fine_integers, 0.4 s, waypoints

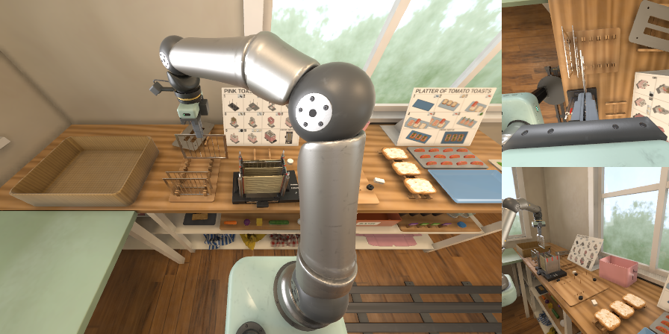R 454 320 1124, 0 2 -100, 100 1 0, 2. Base. Camera 9 150 1481, 64 0 -77, 0 -100 0
45420,31956,112417,-22071,-22189,-239,175,0,0,0

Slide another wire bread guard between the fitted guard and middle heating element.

44356,17646,113712,-21707,-22244,-486,0,0,-15,0
